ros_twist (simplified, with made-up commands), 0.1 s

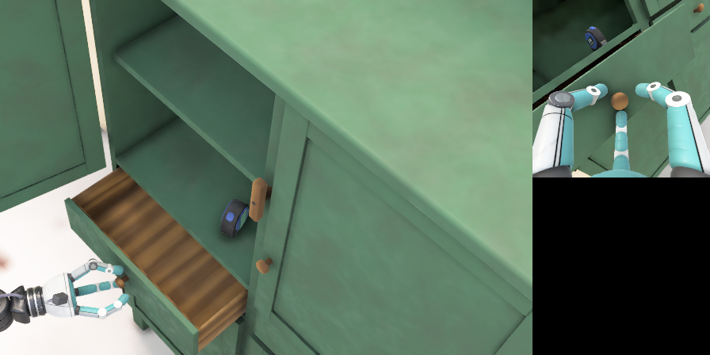R 238 -618 776, -37 -93 -1, -45 19 -87, 47, tips 0 -31 146, 27 16 147, -27 16 147. Camera -446 -317 2176, 42 -41 -81, -62 -78 8

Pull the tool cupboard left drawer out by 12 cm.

twist: {linear: {x: 0.000, y: 0.000, z: 0.000}, angular: {x: 0.00, y: 0.00, z: 0.00}}
gripper: {position: 0.057}
thumb: {thumb_x: 0.000, thumb_y: 0.000, thumb_z: 0.000}
index: {index_x: -0.038, index_y: -0.014, index_z: -0.009}
middle: {middle_x: 0.025, middle_y: -0.009, middle_z: 0.002}
